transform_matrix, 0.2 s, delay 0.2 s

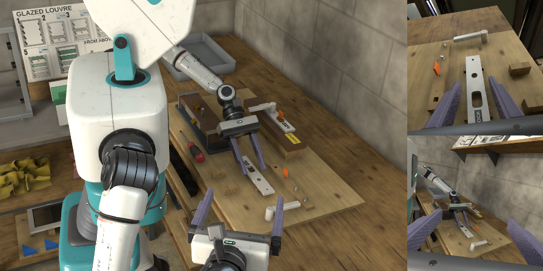R 266 -304 311, 42 90 -7, 91 -42 5, 128. L 426 118 44, 16 -80 -57, -98 -19 0, 54. Base. Camera 48 -974 933, 16 81 -56, 98 -20 0
right matrix: -0.016 0.907 0.420 0.266 0.084 -0.417 0.905 -0.304 0.996 0.050 -0.070 0.311; gripper: 0.128
left matrix: 0.107 -0.982 0.157 0.426 -0.563 -0.190 -0.804 0.118 0.819 -0.002 -0.573 0.044; gripper: 0.054
base: 0.000 0.000 0.000

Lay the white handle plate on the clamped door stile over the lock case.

right matrix: -0.016 0.906 0.422 0.266 0.084 -0.420 0.904 -0.304 0.996 0.050 -0.070 0.311
left matrix: 0.107 -0.982 0.158 0.427 -0.564 -0.190 -0.804 0.113 0.819 -0.003 -0.574 0.040
